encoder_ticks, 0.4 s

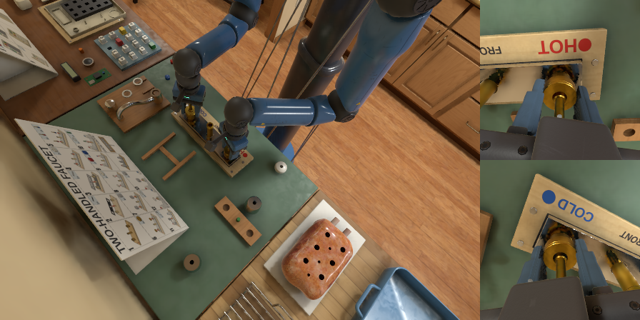R joints -30 -3 106 0 -103 158, 371 -44 945, 0 0 -100, -79 62 0, 39. L joints -15 -17 120 0 -102 -164, 318 152 946, 0 0 -100, -2 100 0, 39. Torso joints 830. Base. Camera 555 446 1702, -30 -30 -91, -87 47 13
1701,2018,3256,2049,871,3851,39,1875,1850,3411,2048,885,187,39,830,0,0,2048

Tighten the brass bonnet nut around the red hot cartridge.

1702,2018,3255,2048,871,3855,58,1874,1850,3412,2048,883,183,58,830,0,0,2048
